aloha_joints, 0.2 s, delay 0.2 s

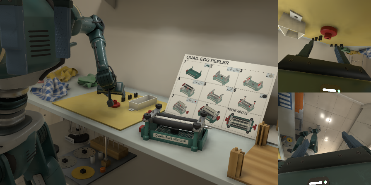R joints 12 116 13 117 -55 99 -150, 303 -373 1243, 0 0 -100, 0 -100 0, 110. L joints 72 88 -129 134 18 -104 -22, 189 508 919, 2 82 -57, -100 2 0, 71. Torso joints 475. Base. Camera 481 -707 1304, -14 95 -28, 99 16 4
[1.249, 1.538, -2.259, 2.345, 0.323, -1.812, -0.391, 0.65, 0.208, 2.030, 0.225, 2.039, -0.962, 1.731, -2.620, 1.00, 0.475, 0.000, 0.000, 0.000]

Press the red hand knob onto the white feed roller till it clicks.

[1.234, 1.506, -2.266, 2.317, 0.341, -1.805, -0.361, 0.65, 0.204, 2.032, 0.226, 2.037, -0.961, 1.730, -2.620, 1.00, 0.475, 0.000, 0.000, 0.000]
